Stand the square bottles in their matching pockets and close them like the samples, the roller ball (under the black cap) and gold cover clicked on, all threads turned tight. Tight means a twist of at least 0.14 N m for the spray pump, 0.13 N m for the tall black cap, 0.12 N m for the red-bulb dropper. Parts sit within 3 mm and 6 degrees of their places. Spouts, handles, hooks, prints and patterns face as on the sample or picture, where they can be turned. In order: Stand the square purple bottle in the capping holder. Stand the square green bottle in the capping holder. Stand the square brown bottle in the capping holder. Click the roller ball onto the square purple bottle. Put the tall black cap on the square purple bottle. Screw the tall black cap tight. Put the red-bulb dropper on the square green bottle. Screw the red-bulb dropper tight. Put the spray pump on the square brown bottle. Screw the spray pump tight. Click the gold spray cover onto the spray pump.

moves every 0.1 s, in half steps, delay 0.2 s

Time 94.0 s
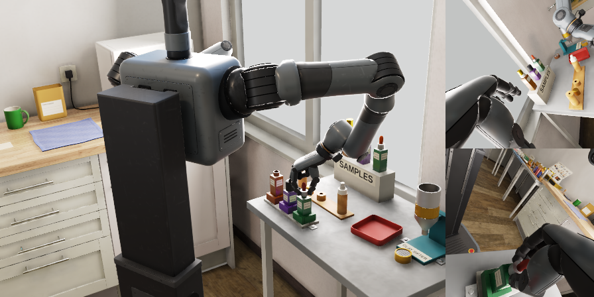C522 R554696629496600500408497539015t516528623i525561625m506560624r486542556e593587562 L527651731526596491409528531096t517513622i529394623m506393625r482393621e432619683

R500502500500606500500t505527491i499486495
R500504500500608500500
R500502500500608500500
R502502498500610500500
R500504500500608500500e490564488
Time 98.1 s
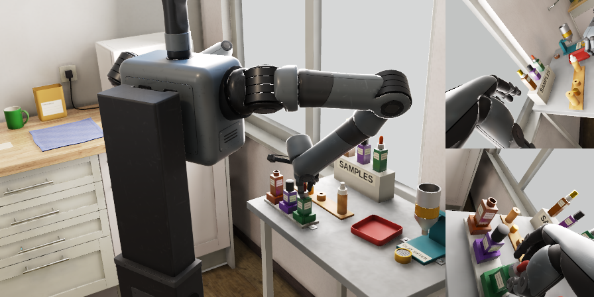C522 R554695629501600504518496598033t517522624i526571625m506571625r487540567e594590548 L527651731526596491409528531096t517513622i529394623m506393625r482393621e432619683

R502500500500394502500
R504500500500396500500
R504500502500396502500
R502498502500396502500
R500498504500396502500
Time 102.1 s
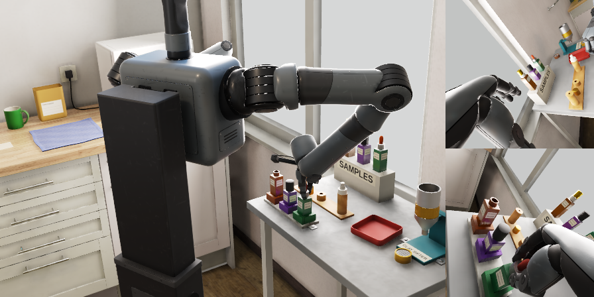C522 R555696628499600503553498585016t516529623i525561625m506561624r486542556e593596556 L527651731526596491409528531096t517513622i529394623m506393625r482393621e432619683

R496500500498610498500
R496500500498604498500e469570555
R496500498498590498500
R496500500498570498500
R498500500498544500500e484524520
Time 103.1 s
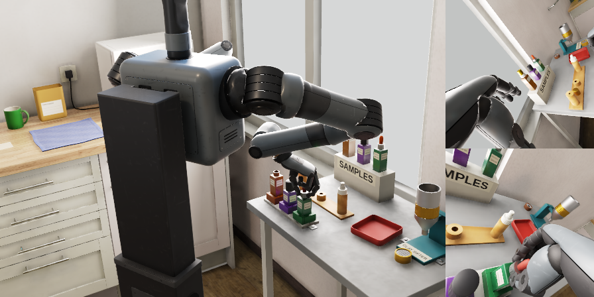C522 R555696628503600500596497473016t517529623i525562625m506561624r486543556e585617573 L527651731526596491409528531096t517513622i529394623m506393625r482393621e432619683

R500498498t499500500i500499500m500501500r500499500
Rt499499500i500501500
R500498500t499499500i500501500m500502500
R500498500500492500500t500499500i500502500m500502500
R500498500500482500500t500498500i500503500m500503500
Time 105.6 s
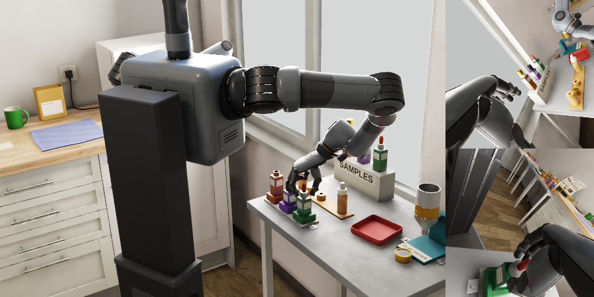C522 R555696628496600499401496487033t516522624i526572624m506572624r487540567e591599569 L527651731526596491409528531096t517513622i529394623m506393625r482393621e432619683

R498498502498420500500
R498498502498440498500
R498500502500462498500
hold
hold
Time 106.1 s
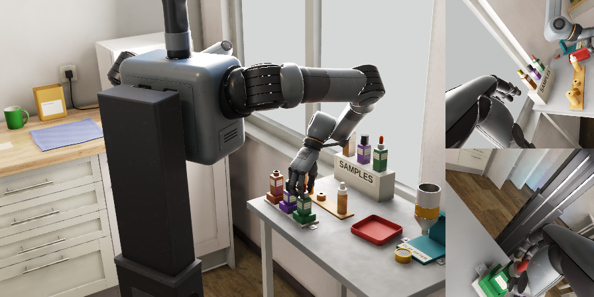C522 R555696628498600497436496423033t516522624i526572624m506572624r487540567e586598586 L527651731526596491409528531096t517513622i529394623m506393625r482393621e432619683

hold
hold
hold
R496498500
hold
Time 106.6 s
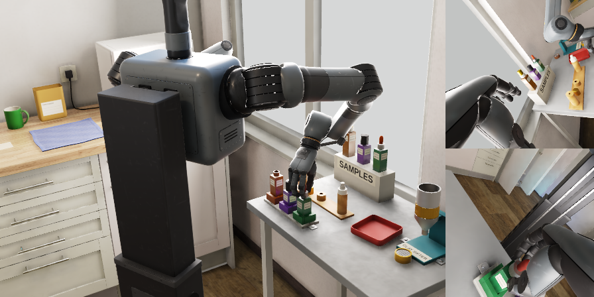C522 R555696628498600497439496421033t516522624i526572624m506572624r487540567e586598586 L527651731526596491409528531096t517513622i529394623m506393625r482393621e432619683

R500500500
hold
hold
R498502500t500504500i500498500m500497500
R498502498500500498500t500505500i500496500m500495500
Rt500505500m500495500
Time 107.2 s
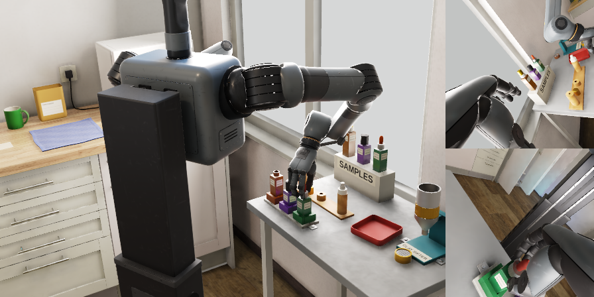C522 R554696628498600497439496421030t516524624i526571624m506570625r487540567e586598586 L527651731526596491409528531096t517513622i529394623m506393625r482393621e432619683

Rt500504500i500496500m500495500
R500500500t500504500i500496500m500495500
R500500500500502500500t500505500i500496500m500495500
R500500500500520500500t500499500i500496500m500495500
R500502498500544500500t501505499i500499500m500498499
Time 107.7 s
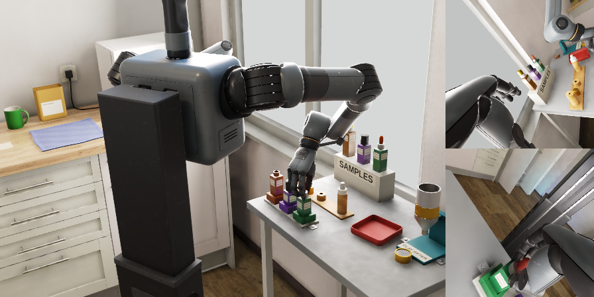C522 R554696628499600497437497423019t516528624i525565624m506563625r487540567e586598586 L527651731526596491409528531096t517513622i529394623m506393625r482393621e432619683

R500502498500568500500t502515495i500495498m500494497r500500498
R500500498500584500500t503526491i499492497m500491495r500500497
R500500498500596500500t504527490i499489496m500489495
R500500500502604500500m500488495r500500497
R500500500502606500500t504524492r500500497
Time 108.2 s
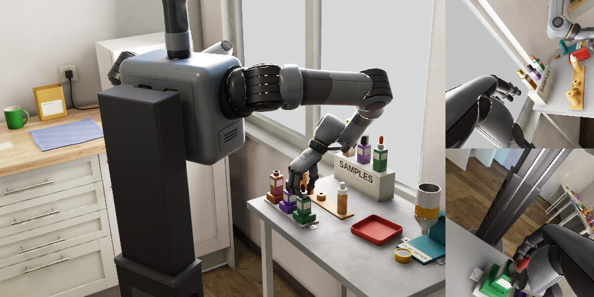C522 R554697628498600498401498486016t516531623i525564624m506563624r487540564e591599571 L527651731526596491409528531096t517513622i529394623m506393625r482393621e432619683

R500500498500606502500
R500500498500606502500r500500497e504480420
R498500500502606500500
R498500500500606500500
R496500500500606500500t504524491r500501498
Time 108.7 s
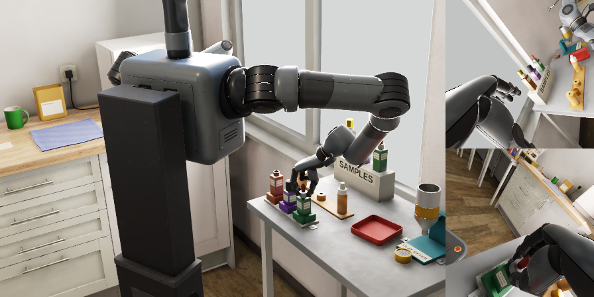C522 R555697628497600500427498569016t516531623i525564624m506562624r487540560e593594549 L527651731526596491409528531096t517513622i529394623m506393625r482393621e432618683

R496498502502606500500e503456530 Le500500502
R498498504502606500500e502488524
R500500500500606498500r500501498e500532508
R500502496498604498500
R500500496498606498500
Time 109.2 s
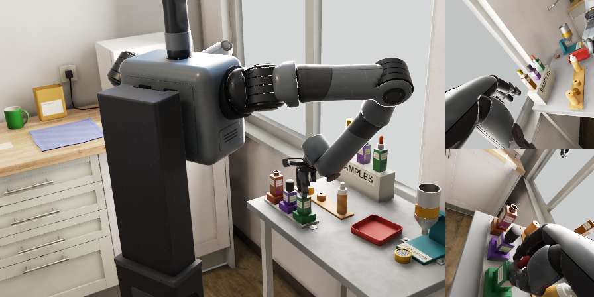C522 R554696629498600503518497598016t516531623i525564624m506563624r487542557e594590551 L527651731526596491409528531096t517513622i529394623m506393625r482393621e432619683

R498500498500604498500e491564556
R498500500500592498500
R498498502498576498500
R498498500498556498500t508524491m500487494r500501500e485538538
R498498500500538498500
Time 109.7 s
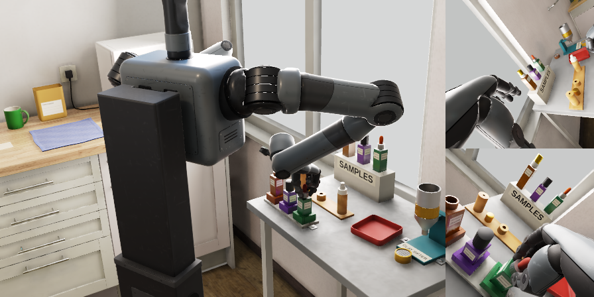C522 R554696628501600502590498544015t512532623i525563624m506564625r486542556e591606562 L527651732526596491409528531096t517513622i529394623m506393625r482393621e432619683

R498498500500520500500
R500498498 L502500498
Rt510524491m500486494
hold
R500498498500502500500
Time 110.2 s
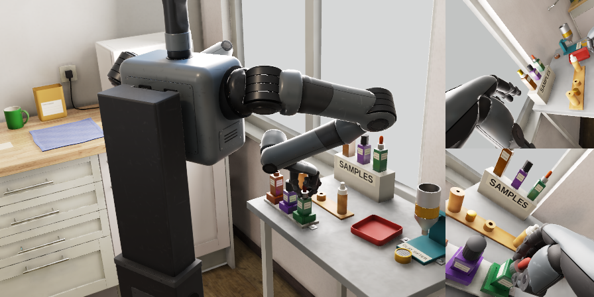C522 R554696628502600502594498533015t513532623i525563624m506563625r486543556e590609565 L527651731526596491409528531096t517513622i529394623m506393625r482393621e432619683

R500500498500512500500
R498500500500520500500t511524491 L498498498
R498498500500520500500
R500498500500516500500
R500500498500510500500
Rt513524491
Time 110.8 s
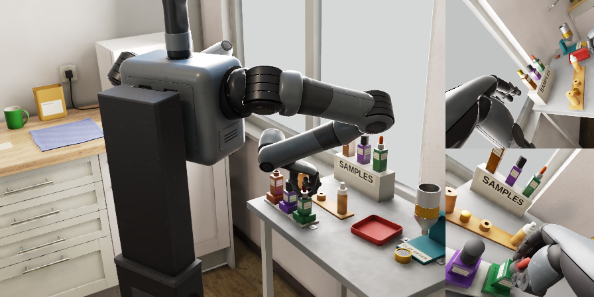C522 R554696628502600502598497521015t512531623i525564624m506563624r486543556e589611567 L527651731526596491409528531096t517513622i529394623m506393625r482393621e432619683

hold
R500498500
hold
Rt508515495i499493498m500493497
R500496500t501503500i500499500m500499500
Rt500499500i500501500m500501500
Rt500499500i500502500m500502500
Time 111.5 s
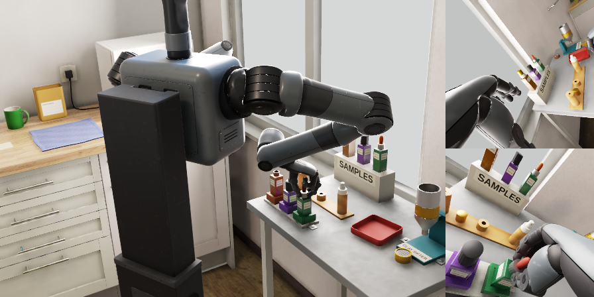C522 R554696628502600502598497520016t513530623i525564624m506562624r486543556e589612567 L527651731526596491409528531096t517513622i529394623m506393625r482393621e432619683

Rt501499500i500502500m500502500
R498498500t501498500i500502500m500503500
R500492500t502491500i501508500m500508500r500499503
R500474500t503487500i501513500m500513500r500498506e504484502
R504454500t502486500i501515500m500515500r500497506e508472498
R510436502500498500500t502491500i501509500r500498506e514458488
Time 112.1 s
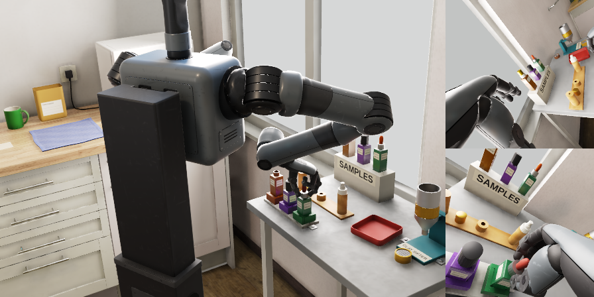C522 R554695628502600502598497519029t514524623i526571624m506569624r487542558e589610567 L527651731526596491409528531096t517513622i529394623m506393625r482393621e432619683

R530436507498492500500i500503500r500499505
R560458517498484498500i500499500
R584484524500478498500
R597502526500474500500
R594512524500474500500
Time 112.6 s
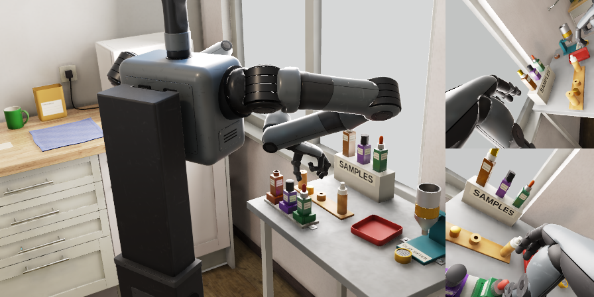C522 R564681631503600501596497527052t517513623i527582624m506581624r487540566e593598559 L527651731527596491409528531096t517513622i529394623m506393625r482393621e432619683

R582522522500478498500e502482480
R564528517500482498500
R538530511
R518526506500496500500
R506516502
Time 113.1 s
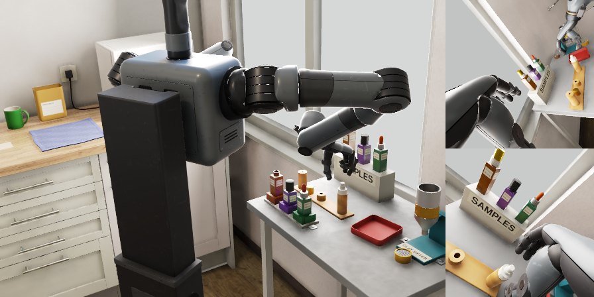C522 R586686637503600501589497546053t517512623i527581624m506581624r487540566e594594553 L527651731526596491409528531096t517513622i529394623m506393625r482393621e432619683

hold
hold
R500520500t500502500i500498500m500498500
R500542500502500500500t500505500i499495500m500495500
R500548500t500505500
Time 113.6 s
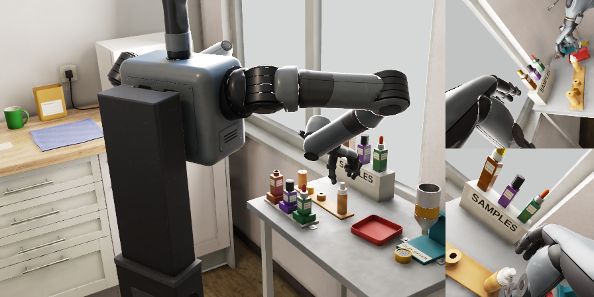C522 R587690637503600501588497547052t517512623i527581624m506581624r487540566e593596554 L527651731526596491409528531096t517513622i529394623m506393625r482393621e432619683

R500540500t500505500i500495500m500495500e496520514
R500524498t500504500i500496500m500495500
Rt500504500i500496500m500495500
Rt500504500i500496500m500495500
Rt500504500i500496500m500495500
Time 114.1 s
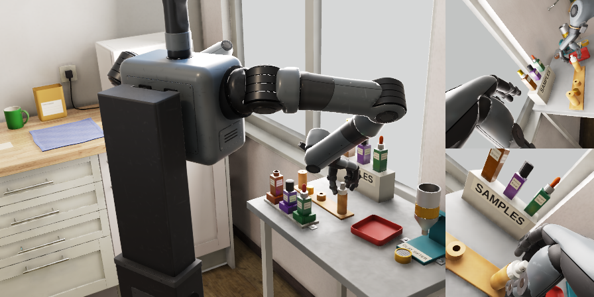C522 R587700637503600501588496547037t517520624i526574624m506573624r487540566e593600556 L527651731526596491409528531096t517513622i529394623m506393625r482393621e432618683

Rt500504500i500496500m500495500
Rt500504500i500497500m500495500
Rt500504500i500496500m500495500
R500496500t500504500m500495500
R498478500t500499500i500496500m500500499
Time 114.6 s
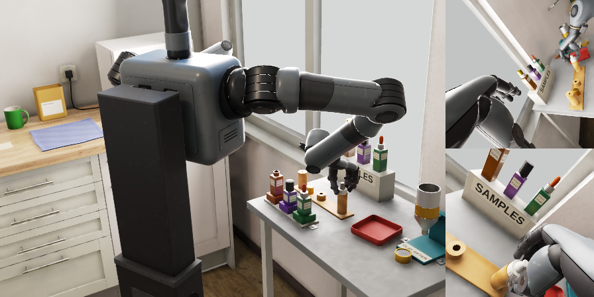C522 R587699637503600502588496547026t517525624i525568624m506566625r487540566e593600556 L527651731526596491409528531096t517513622i529394623m506393625r482393621e432618683

R498454500t500499500m500501500
R500432500i500499501
R498420500500496500500t501512498i500498500m500495499r500500499
R486420506500474500500t502520495i500494498m500491497r500500497e503446472
R472434513498446500500t501513497i500495498m500493498
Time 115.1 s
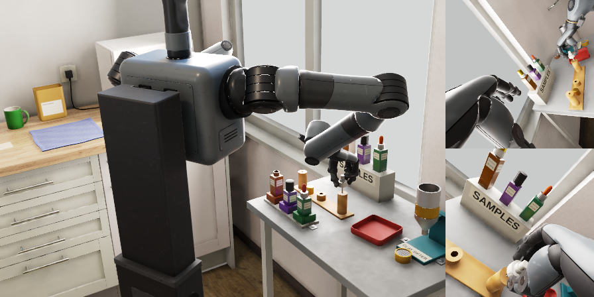C522 R587688637503600502588496547026t517524624i525566625m506566625r487540566e594593552 L527651731526596491409528531096t517513622i529394623m506393625r482393621e432618683

R460452521500420500500t501513496i499493497m500492497r500500497
R452470525500402500500t501515496i499492498m500491497r500500497
R448484525500394500500t501518495i499491497m500490496r500500497e496470486
R450490525500394502500t502521493i499490497m500489495r500500497e498462510
R456492523500408502500t503523493i499489497m500488495r500500497e499458532
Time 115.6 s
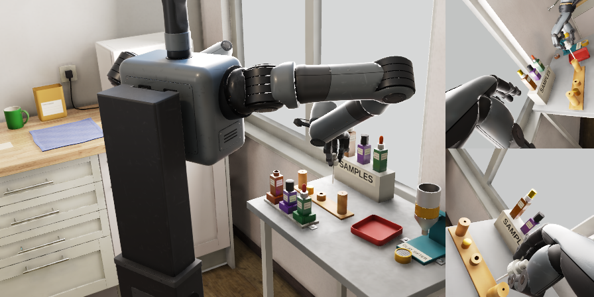C522 R577674642502600503540497591021t517527623i525565624m506564625r487540562e593582544 L527651731526596491409528531096t517513622i529394623m506393625r482393621e432619683

R462494521500422502500t503525492i499489497e497450552
R464496519500430502500t503524492r500501498e490432580
R470494517502442500500
R480494514502454500500
R484494514500460500500m500487495r500501499e470446583
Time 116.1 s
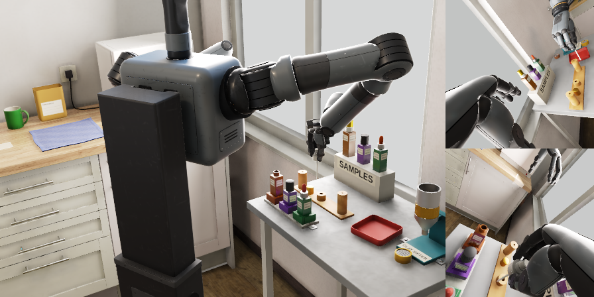C522 R566673648498600503464497593020t516528623i525565624m506564624r487541558e591566560 L527651731526596491409528531096t517513622i529394623m506393625r482393621e432619683

R482494512500460500500e479478560
R478500506498458500500e487496544
R470498513498440500500e485506556
R458494521500414500500e481520572
R448492525500398500500e481540576
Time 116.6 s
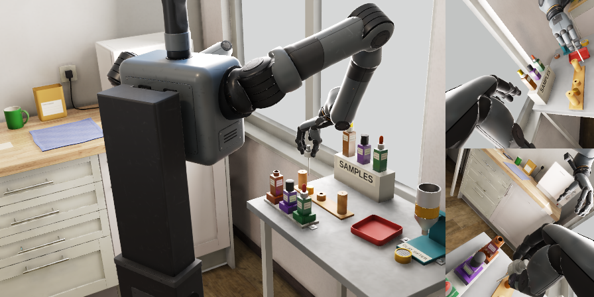C522 R559671652498600502424497565020t516528623i525565624m506564625r487542557e585560577 L527651731526596491409528531096t517513622i529394623m506393625r482393621e432619683

R445492529498394500500e479560576
R445494529498392500500e472570581
R446494527500392500500e452558591
R446494527500396500500
R446496527500404500500
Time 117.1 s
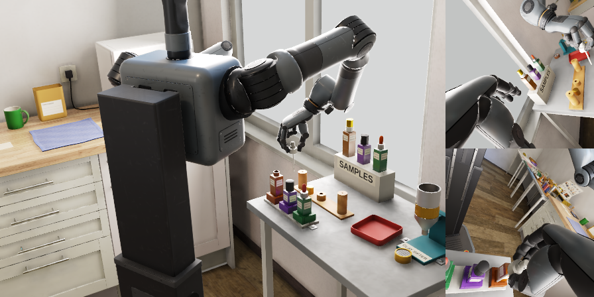C522 R547670658498600499402497482020t516528623i525565624m506564625r487542557e577573599 L527651731526596491409528531096t517513622i529394623m506393625r482393621e432619683

R454502521500422500500
R466508515500444500500
R482508508500468500500
hold
R502502498
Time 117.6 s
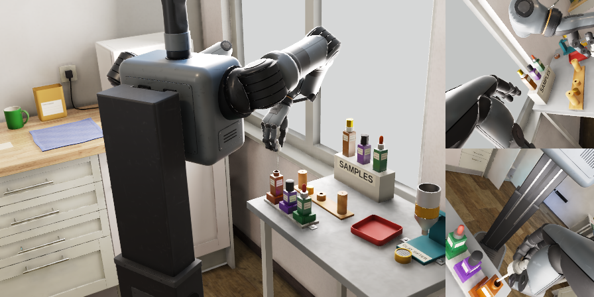C522 R536670664499600497439497421020t516528623i525565624m506564625r487542557e561579615 L527651731526596491409528531096t517513622i529394623m506393625r482393621e432619683

hold
hold
R500504502498500502500
R502514502498500506500
R502532500498500506500
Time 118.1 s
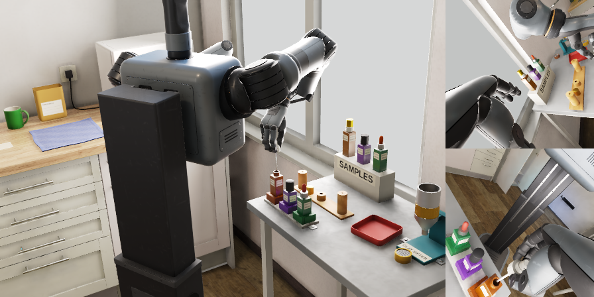C522 R536671664499600497441497420020t516528623i525565624m506564625r487542557e561580615 L527651731526596491409528531096t517513622i529394623m506393625r482393621e432619683

R502548500
R502558500e494554502
R500558500e496562500
R500550498e494548500
R498538498
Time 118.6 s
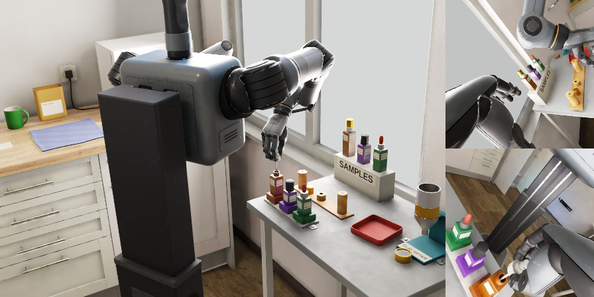C522 R536682664496600496441494420020t516528623i525565624m506564625r487542557e560593616 L527651731526596491409528531096t517513622i529394623m506393625r482393621e432618683

R500524500500504500500
R500514500500510500500
R500506500500516500500
R500504498500522500500
R502504498502528500500
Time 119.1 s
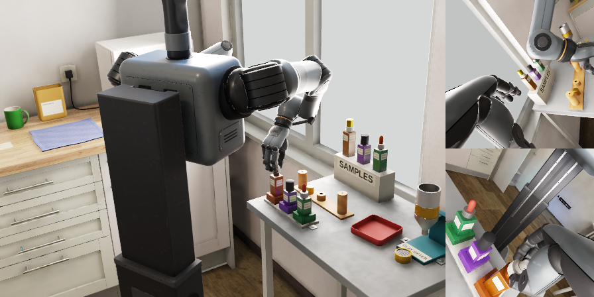C522 R536690664496600496437494423020t516528623i525565624m506564625r487542557e559598615 L527651731526596491409528531096t517513622i529394623m506393625r482393621e432619683

R502504498500532500500
R500504500500534500500
R500506500500534500500
R500504500500534500500
R500506498500530500500
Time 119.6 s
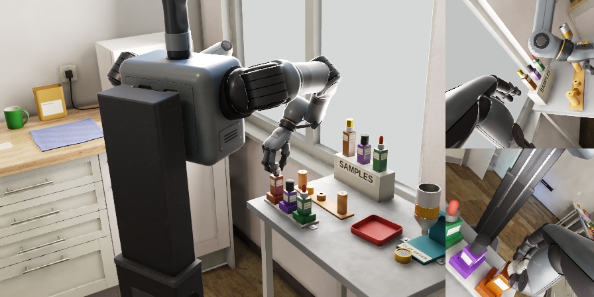C522 R536692664495600497418494444020t516528623i525565624m506564625r487542557e566598611 L527651731526596491409528531096t517513622i529394623m506393625r482393621e432619683

R500508498500520502500
hold
R500506498500502500500
hold
hold
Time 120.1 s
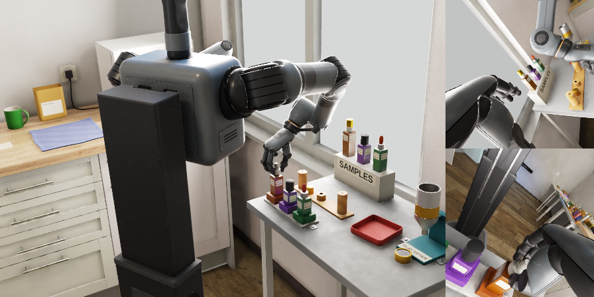C522 R536692664494600498408494461020t516528623i525565624m506564625r487542557e570597607 L527651731526596491409528531096t517513622i529394623m506393625r482393621e432619683

R500504498500512500500m500486493r500501500
R500502498500532500500
R500502498500556500500e539482463
R500502498500578500500
R500502496500594500500
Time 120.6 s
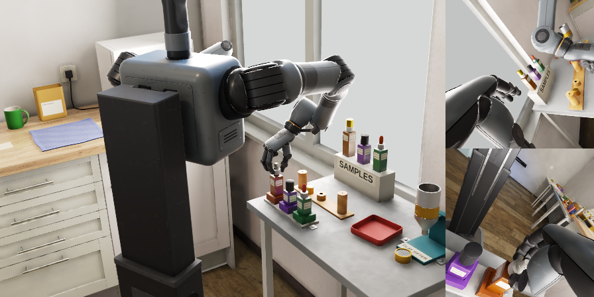C522 R536692664494600499403494477020t517528623i525565624m506564624r486543557e575595603 L527651731526596491409528531096t517513622i529394623m506393625r482393621e432619683

R498502496500602502500
R498502498500606502500
R498504498500606502500
R496502498500606500500
R496502498500608500500
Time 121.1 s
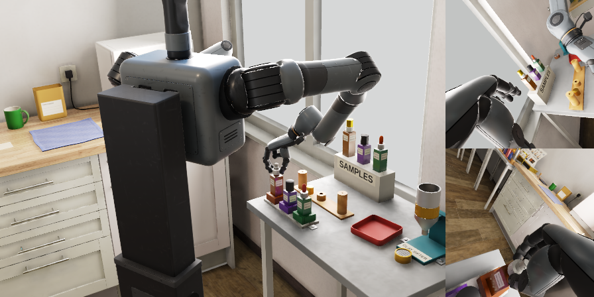C522 R536692664496600504422494563020t517528623i525565624m506564624r486543557e587590585 L527651731526596491409528531096t517513622i529394623m506393625r482393621e432619683

R496502500500606500500
R496502500500606500500
R496504500500608498500e479534538
R498504500498608498500
R496502500498606498500e459558553
